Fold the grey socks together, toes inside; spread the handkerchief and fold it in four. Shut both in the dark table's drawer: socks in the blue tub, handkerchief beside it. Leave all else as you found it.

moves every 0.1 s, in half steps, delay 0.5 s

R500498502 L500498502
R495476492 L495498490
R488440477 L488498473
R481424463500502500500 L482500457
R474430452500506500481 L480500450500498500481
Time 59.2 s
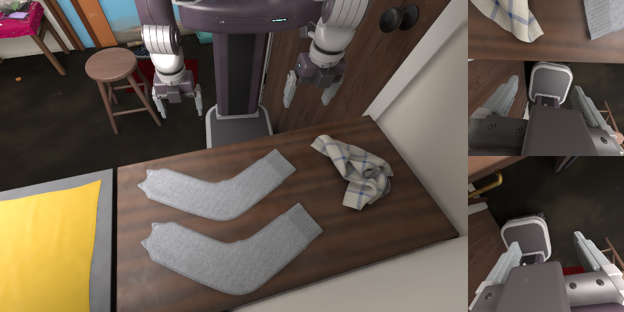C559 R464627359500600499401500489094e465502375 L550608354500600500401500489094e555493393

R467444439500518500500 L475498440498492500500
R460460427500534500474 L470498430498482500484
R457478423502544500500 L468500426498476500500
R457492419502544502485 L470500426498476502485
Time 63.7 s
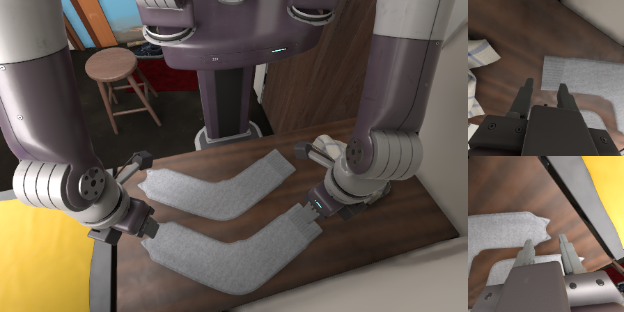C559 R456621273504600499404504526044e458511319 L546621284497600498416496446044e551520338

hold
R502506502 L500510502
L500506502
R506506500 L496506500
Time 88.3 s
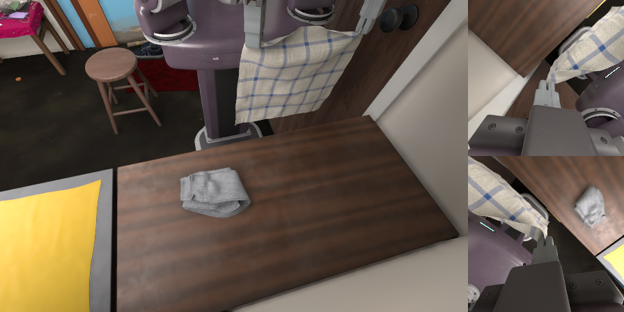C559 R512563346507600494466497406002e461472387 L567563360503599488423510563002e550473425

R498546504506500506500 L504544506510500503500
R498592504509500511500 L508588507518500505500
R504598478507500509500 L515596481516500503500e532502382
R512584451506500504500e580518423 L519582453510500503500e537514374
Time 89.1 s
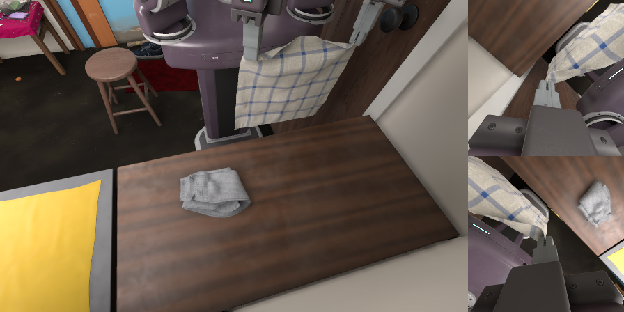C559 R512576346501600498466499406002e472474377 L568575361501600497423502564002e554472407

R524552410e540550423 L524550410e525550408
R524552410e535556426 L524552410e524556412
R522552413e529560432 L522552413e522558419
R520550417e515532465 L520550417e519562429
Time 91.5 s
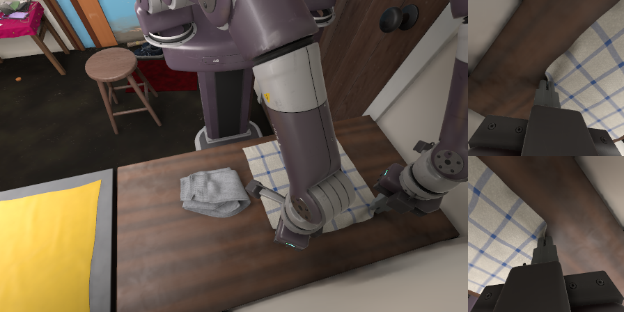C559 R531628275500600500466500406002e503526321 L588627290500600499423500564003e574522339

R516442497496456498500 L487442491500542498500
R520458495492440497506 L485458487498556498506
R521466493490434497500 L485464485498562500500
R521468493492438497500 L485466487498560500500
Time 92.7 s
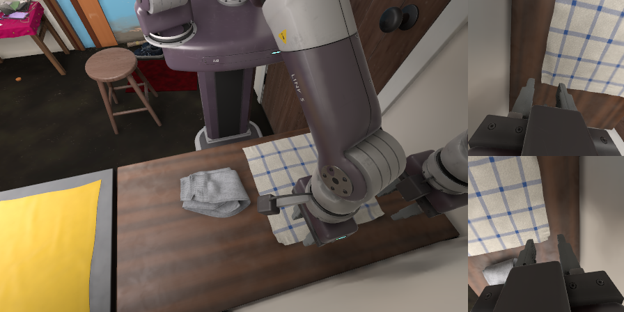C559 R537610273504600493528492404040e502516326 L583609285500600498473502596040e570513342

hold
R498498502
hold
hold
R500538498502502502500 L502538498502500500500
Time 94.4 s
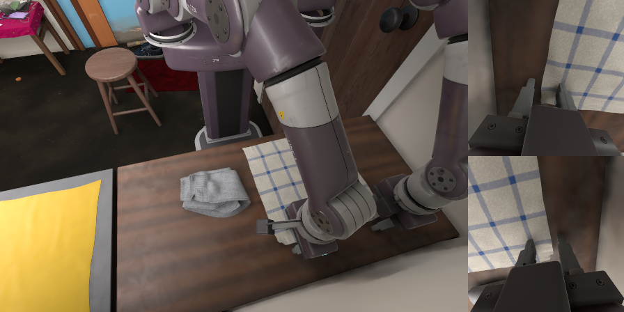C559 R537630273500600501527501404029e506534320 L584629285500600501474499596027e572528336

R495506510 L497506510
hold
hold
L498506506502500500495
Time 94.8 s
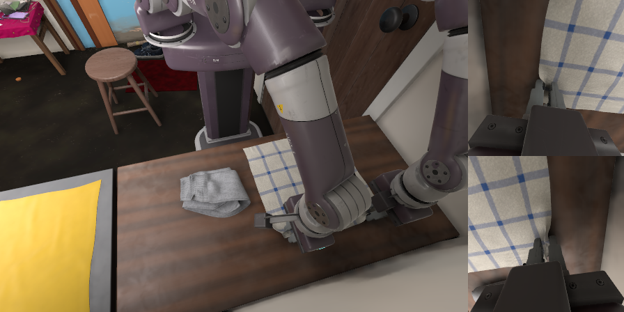C559 R536630275500600500527500404008e506531321 L583629288500600500474500596004e572526337

hold
hold
R490468527 L492466528500498500500
R484430551500498500500 L484428551498498500500
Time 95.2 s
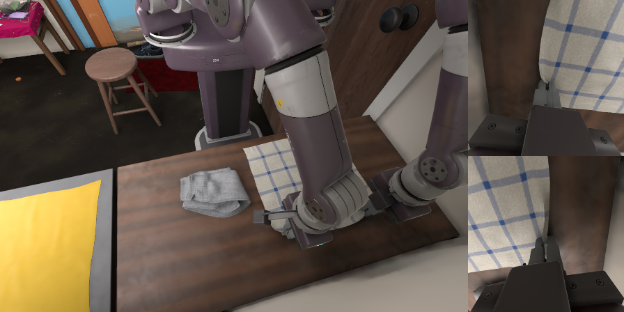C559 R536630275500600500527500404008e506530321 L583629288500600500474500596004e572525337

R481410565494498498500 L479410565494498500500
R477418575492498495500 L477418575492498497500
R474438582489498491500 L474440582486498497500
R472460586483500487500 L474460588480500497500
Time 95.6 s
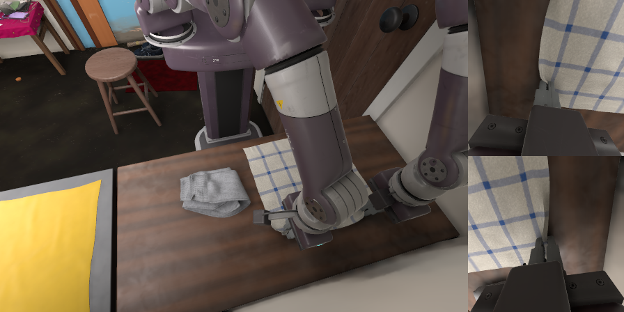C559 R535628278500600501527501404008e505527323 L583627290500600501473499596002e571521339

R472480590481500485500 L474480590476500494500
R472496590483500483500 L474496590476500494500
R474514582485500483500 L474514582478500494500
R477528573487500485500 L477528575480500495500
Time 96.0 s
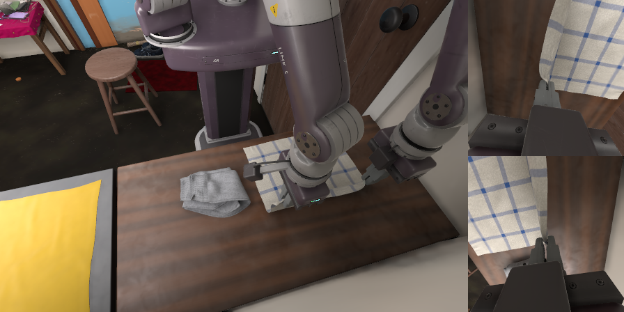C559 R531612293504600494528493404008e500504335 L578611306502600492472508596002e567500352

R479538569487500485500 L479536569480500497500
R483540567487498485500 L481538567480500497500
R484538553489498485500 L484538555482500497500
R487538539491498487500 L487538539486500497500
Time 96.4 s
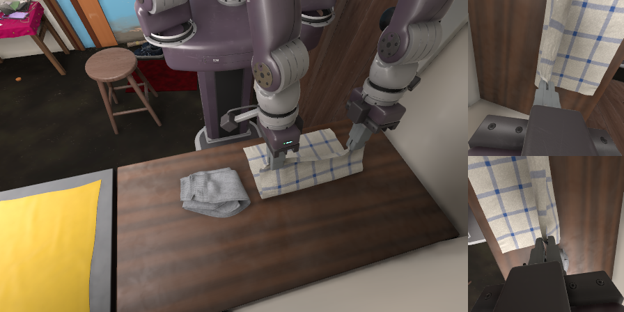C559 R525611312517596480526476406008e496493347 L572610325506596474472526592002e564491365

R492540529493498489500 L490538527488500497500
R494538522495500492500 L492536522488500499500
R495522512496500494500 L495522514
hold
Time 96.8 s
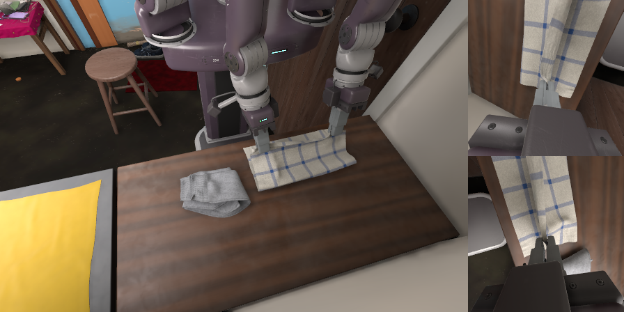C559 R521620326528592471523464409008e500498347 L568619339508592461473540588002e564498361

hold
hold
hold
hold
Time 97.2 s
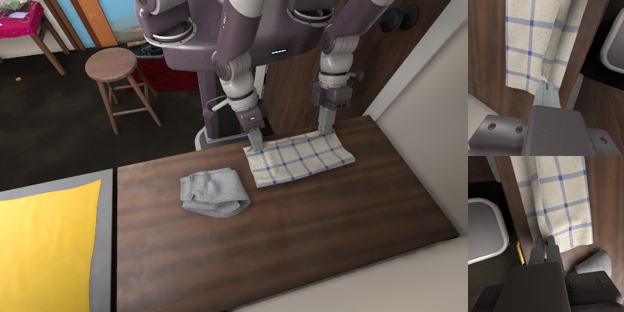C559 R520627330534588467521459411008e506508345 L567627343509588454473546584002e565509355

L500500500498500498500
R500500500
L500498500
hold
hold
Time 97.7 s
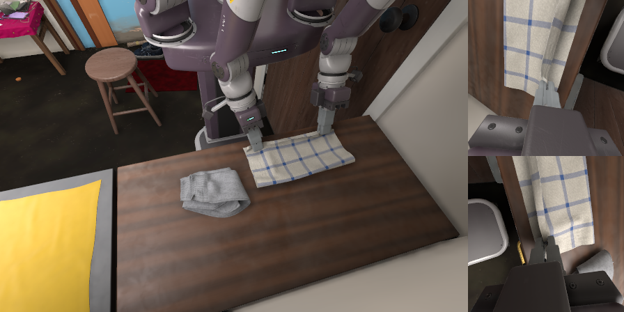C559 R520627330534588467521459411008e506508344 L567627344509588454473546585002e565509355

hold
R501492492500500500514 L503492492500500500520
R503486484 L503486486
R501484490 L500484494
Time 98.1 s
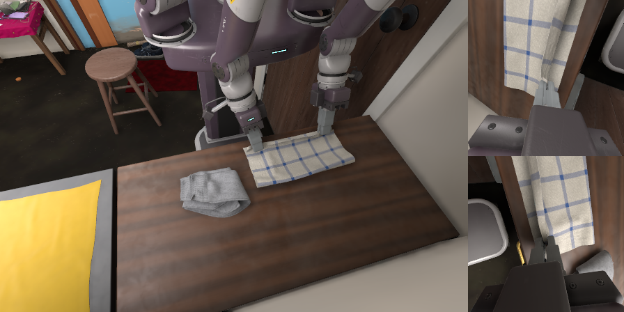C559 R520628330534588467521459411008e506508344 L567627343509588454474547584002e565509355

R494480502 L500480504
R486456503500502502500 L502458506502494504500
R480436497502504504514 L504440504503484508505e492428562
R471448482505504510500 L506454500507466517500e489440563
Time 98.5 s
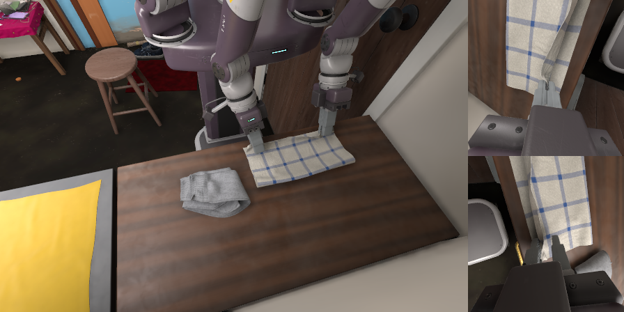C559 R520626328534588467521459411022e504506344 L568625341509588454474547584022e565507356

R462470467511506517511 L508476495512448525505e497464544
R459484457513508519500 L513490489516440527500e503478520
R459486455513508517512 L515492487514438525504
R457486455513506515500 L515494487514438523500
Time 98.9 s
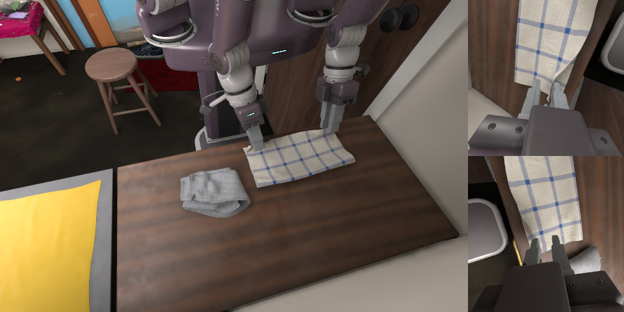C559 R518617327532589467520460411036e498497348 L568617342509589455468545583027e564497364

R455484455513506515511 L513494489515436521504
R457484457515506515500e469498492 L513492489517434519500
R457484457517506513512e471506492 L515492489517436517504
R457482455517504511500 L515492489517436515500
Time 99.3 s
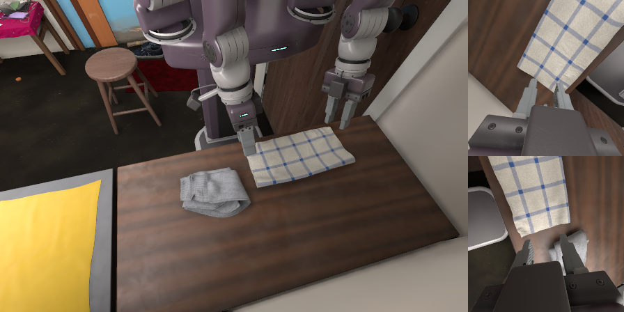C559 R509612319519595474520470407059e490490346 L571613340508595468428527564036e564491370

R457484457517502511512 L515494489517434513504
R457486457517502511500 L515494489517434509500
R461484461517502509500 L513494489516440507500
R476490476 L506496494510462505500
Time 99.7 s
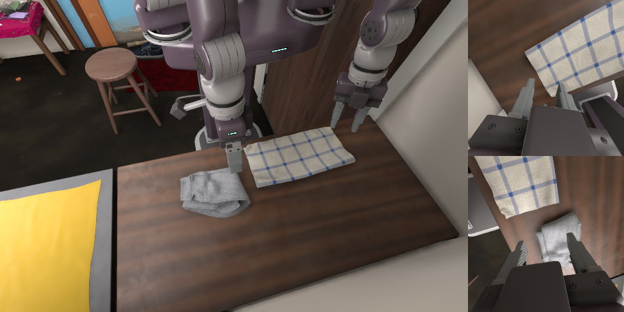C559 R500609309508599485519484403082e483489344 L574612337504599484403508522044e566490368

hold
R498498502 L500498504500498500500
hold
hold
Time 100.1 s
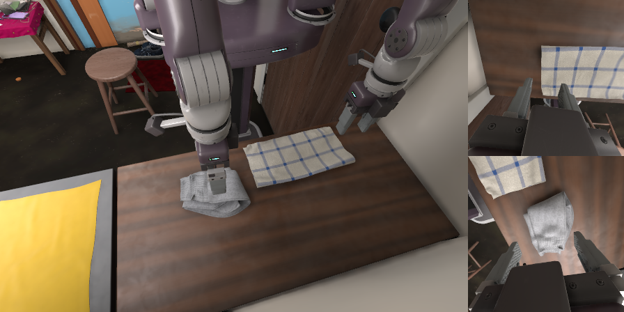C559 R491606300501600499518499402094e478491338 L578611334501600498403500474048e568491364

R498544498 L498540504497500508500
R496584496 L497578510495498514500
R496582494 L501574508
R498562498 L502550506
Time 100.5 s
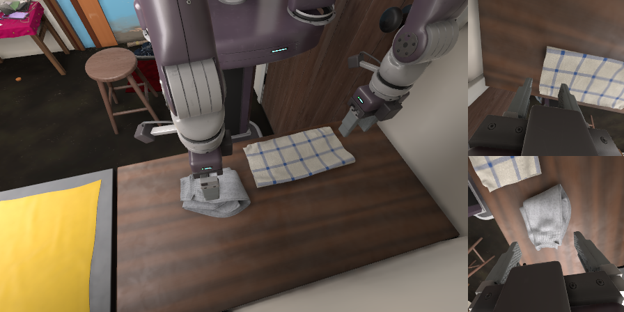C559 R490605299500600499518499402094e478491338 L578611334500600500405500468048e569491364

R498552504 L498536506
R498546504 L496532504
R498530502500500500500 L492520499
R500510500500500500462 L488506497500500500484
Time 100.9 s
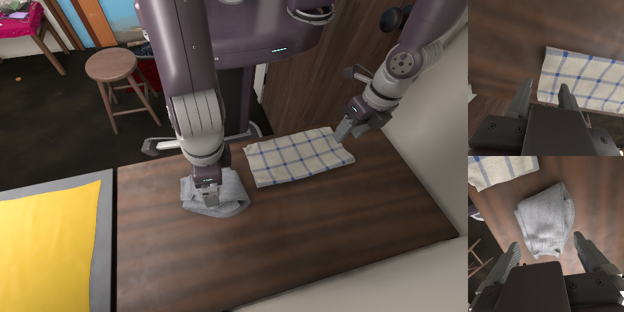C559 R489619298500600500518500402094e480500330 L578623335494600498406493467048e574500357

R500502500 L484504495
R498502500500500500490 L480504493500500502478
R498502500500500500490 L481502491
R498504500500500500490 L483502491500500502491
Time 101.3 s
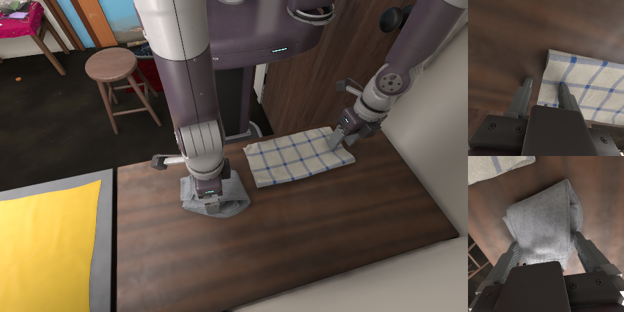C559 R489629298500600500518500402094e481507324 L577630335494600498406494467049e574505354

R498502500500500500490 L486502493500500502492
R500500502500500500490 L490502497
R500500502500500500490 L496502500498500502495
R500500504500500500490
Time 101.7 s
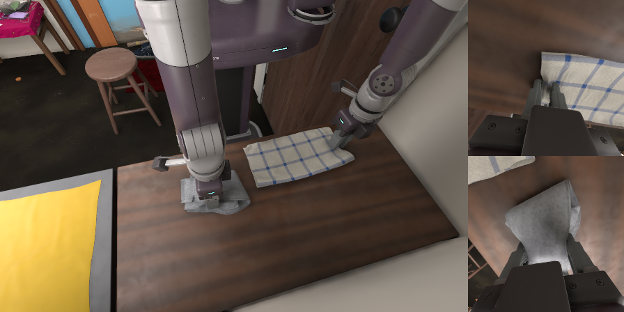C559 R489629298500600500518500402074e482508324 L574630335494600498406494467016e572506353

R500500502500500500490
R500500502500500500490
R498500502500500500490
R498500502500500500490
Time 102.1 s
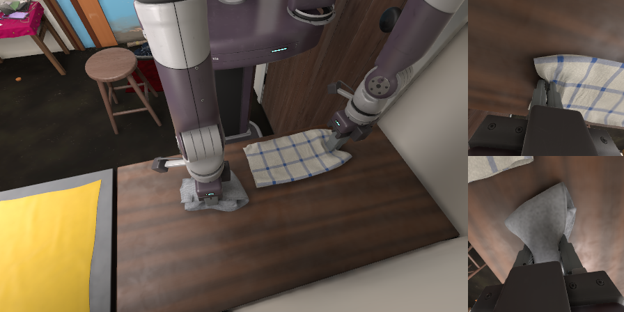C559 R489629298500600500518500402053e482508324 L572630334494600497406493467002e571506353

R500500502500500500490
R500500502500502500490
R500500502500502500490
hold
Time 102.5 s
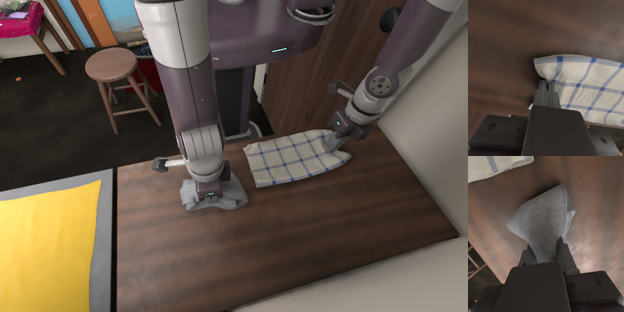C559 R489629298500600500518500402034e481508324 L572630334493600497406493467002e571506353

hold
hold
R500500502500500500507
hold
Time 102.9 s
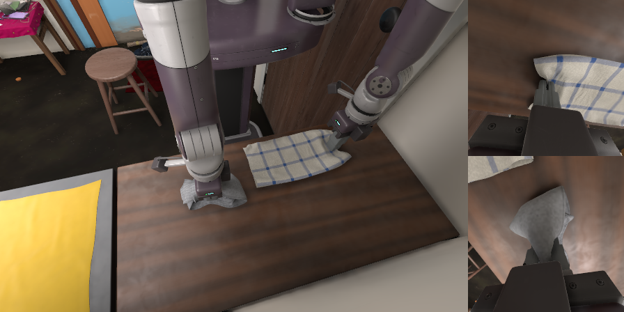C559 R489629298500600499517499402021e481508324 L572630334493600497406493467002e571506353

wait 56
R500468502 L480470495502502496500
R500434502 L463438489503506492500
R498420502 L455424489503506492500
R498424504 L457426491503506492500
R500452502 L474454496
L494484498
hold
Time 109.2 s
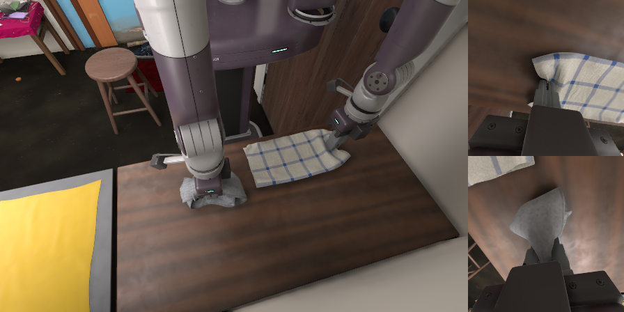C559 R489622298500600499517499402021e480502328 L568623332496600498405496469002e566500353

hold
R500498504500500500500
hold
hold
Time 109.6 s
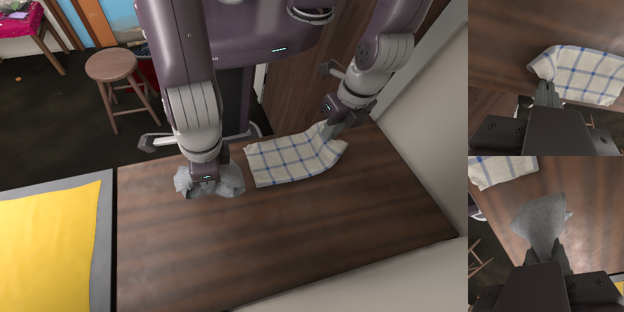C559 R489612298500600499517499402021e479496333 L562613331500600500404500472002e560492358

hold
hold
hold
R474482468 L476490496502500494500
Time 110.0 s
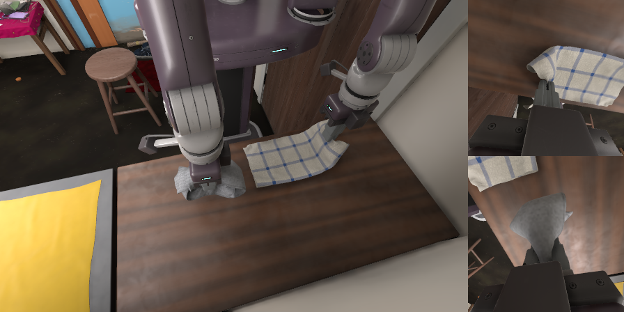C559 R489612298500600500518500402021e479495333 L562613331500600500404500471002e560492358

R451466434500498500500 L455482491505500488500
R439460424500496500500 L445480486507500486500
R439462423500494500500 L447482484505500486500
R443462424500492502500 L451486486503500488500
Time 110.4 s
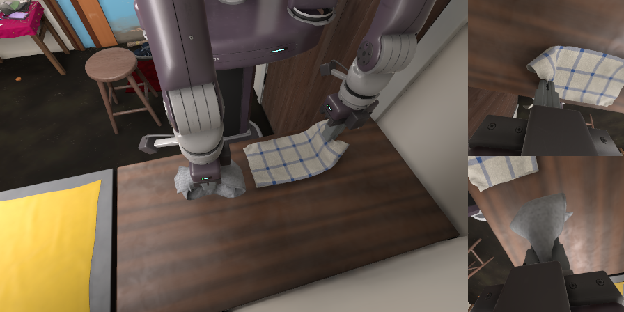C559 R489612298500600500518500402021e479496333 L562613331500600500404500471002e560492358

R445462426498492502500 L451490488503500488500
R456468441498494502500 L447498486505500486500
R467476458498494500500 L441506484505500484500
R484486477 L437518483503500482500
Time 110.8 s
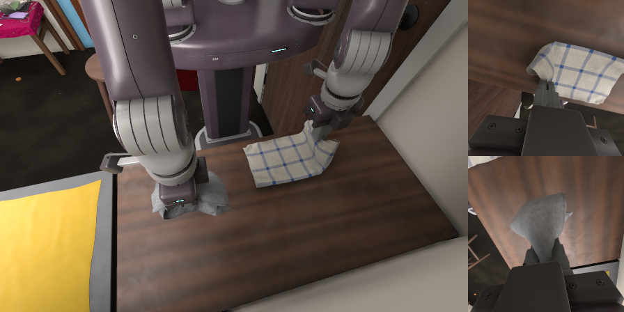C559 R477604282501600501520500402021e471496329 L552610328510599504405511472002e549492359

L433530483503502482500
R502498502 L435538483503502482500
L441540484503500482500
L451542488499498486500
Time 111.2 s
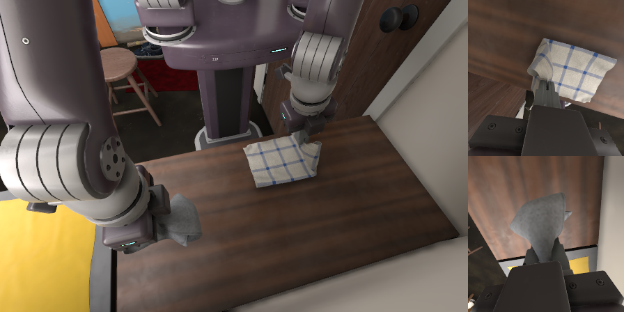C559 R467598269500600500526500403021e465500325 L540609324521597507407522472002e538495356

L465542491495500490500
L474540494494500494500
L482536497494500496500
L492522499
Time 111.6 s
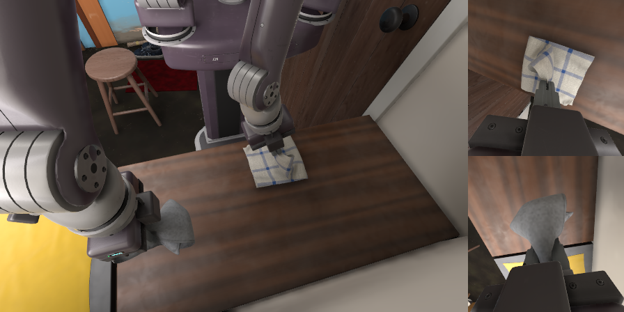C559 R466597268500600500526499403021e465500325 L525617320536593510411537473002e523508351

L498506500
L500500502498500500500
L502498502
hold
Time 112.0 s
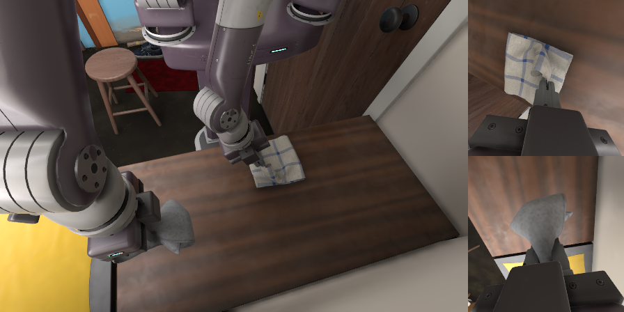C559 R466597268500600500526500403021e465500325 L518626318542590507414542471002e516518349

hold
hold
hold
R504498504 L504498502
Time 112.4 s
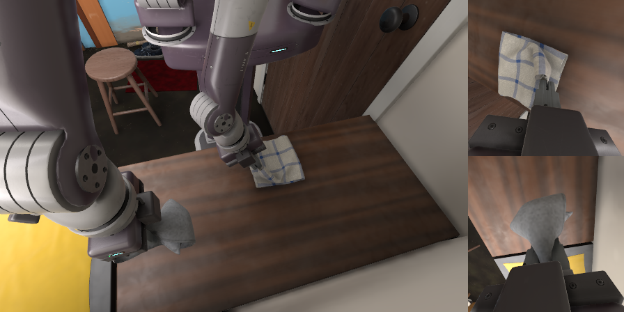C559 R466597268500600500526500403021e465500325 L518627318542590506414542471002e515519349

hold
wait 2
L512492507500500500524
L521486510
R502496502 L514484507
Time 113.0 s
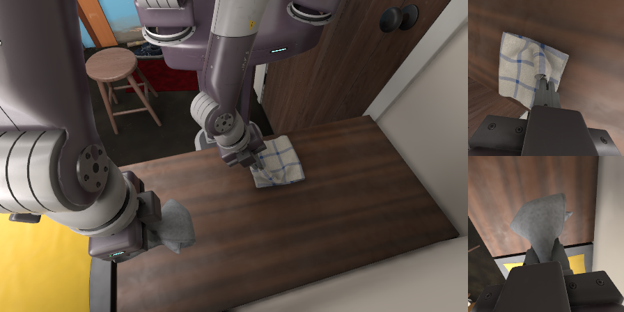C559 R467597268500600500526500403021e465500325 L518627318542590506414542471002e515519349

L500478502
L498454498502502502500
L506434494506508506500
L529442488513524517500
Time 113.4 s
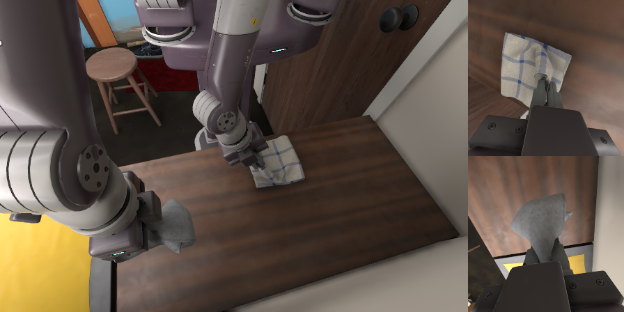C559 R467597268500600500526500403021e465500325 L520625319542590506414542471026e517517349

L552460480518542527503
L562470474518552531500
L564472472512554531500
L564472472506556530500
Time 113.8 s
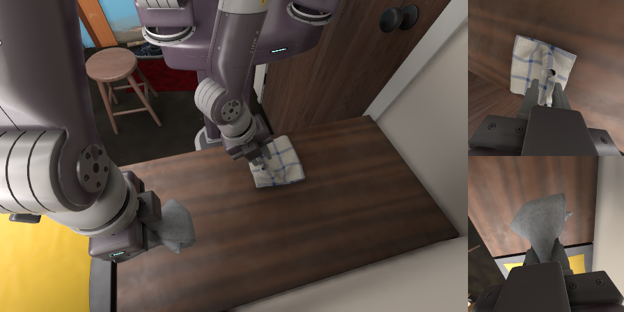C559 R467597268500600500526500403021e465500325 L521616318540591506412540474026e520510352

L564470472502558530503
L564470472498558528500
L560474474494556524500
L537484487495534514500
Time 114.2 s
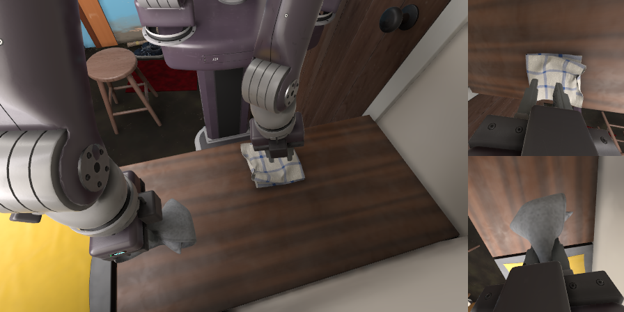C559 R467597268500600500526500403021e465500325 L533609312521598507403520513029e535501352

L512494497496512504500
hold
L500498502500500498500
L500498502
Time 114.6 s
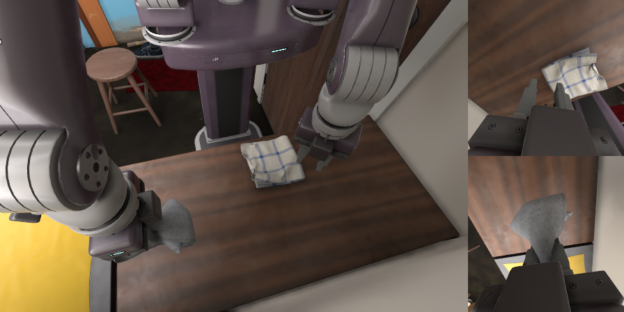C559 R467597268500600500526500403021e465500325 L547603306501600501415501553032e550496353

hold
hold
hold
L500500504
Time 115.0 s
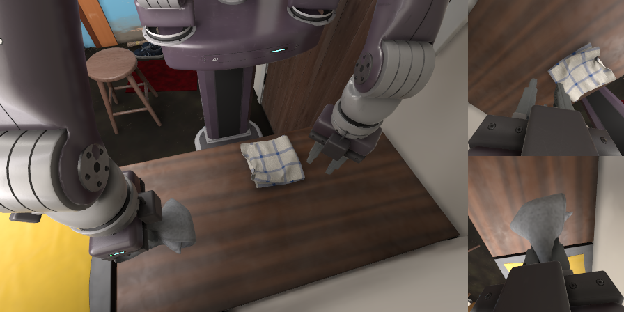C559 R467597268500600500526500403021e465500325 L549602305500600500418500557032e551495354

hold
hold
L500498502
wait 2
B497500500
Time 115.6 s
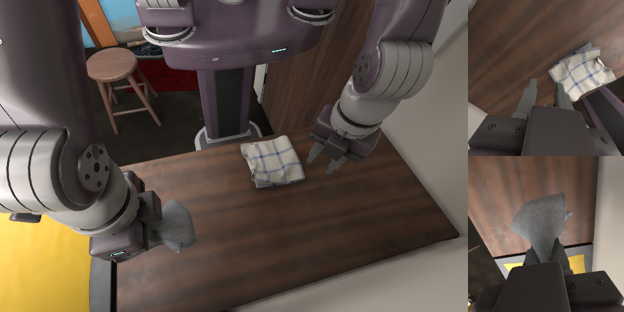C559 R467597268500600500526500403021e465500325 L548602305500600500418500557032e551495354

B487500500
B472500501
B459500501
B450500501
B443500501
B441500501
